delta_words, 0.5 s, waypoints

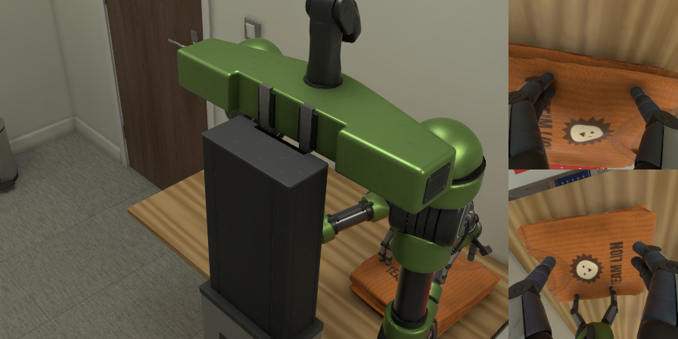R 527 1142 1174, 0 100 0, -82 0 -58, 110, tips 0 -64 145, 12 63 147, -12 63 147. L 424 1240 1348, 0 100 0, 73 0 68, 109, tips 0 64 146, 12 -63 147, -12 -63 147. Base. Camera 2109, 0 58 82, 100 0 0

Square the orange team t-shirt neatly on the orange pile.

R right 0 open 1t500500501i500500500m500500501 L left 3 down 8 away 2 tipaway 0 open 1t500500500i500500500m500500500 B500500500
